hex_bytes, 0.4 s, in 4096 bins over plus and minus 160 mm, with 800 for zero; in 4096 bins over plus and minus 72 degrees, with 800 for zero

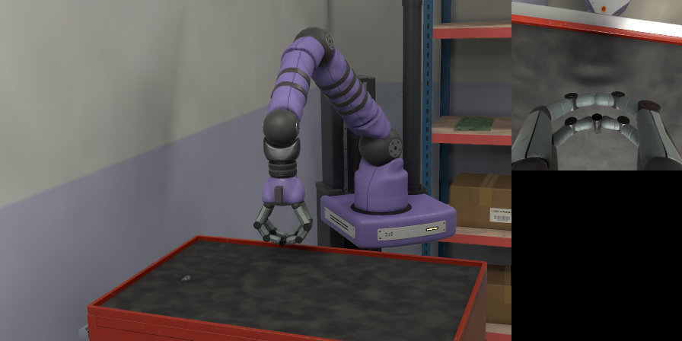R 43 520 1576, 0 100 1, 97 0 -26, 0, tips 18 -8 130, 18 5 130, -18 14 130, -18 -13 130. Camera 571, -1 22 97, 100 4 0

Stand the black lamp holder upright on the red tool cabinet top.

7EB8357EF77A7528EFFFF800800800800800800800800800800800800
